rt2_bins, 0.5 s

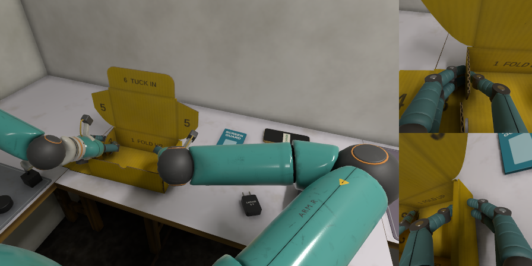R 536 -102 41, 72 23 -66, -9 -91 -41, 21, tips 0 -24 144, 12 11 145, -12 17 145. L 572 108 29, 82 -10 -56, -11 -99 2, 0, tips 0 9 144, 12 -5 146, -12 -5 146. Base. Camera 45 -250 537, 77 13 -62, 18 -98 2

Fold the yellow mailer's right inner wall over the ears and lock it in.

0 128 128 128 129 128 128 255 128 131 128 128 122 127 128 121 126 128 128 128 128 128 128 254 128 128 128 128 128 128 128 128 128 128 128 128
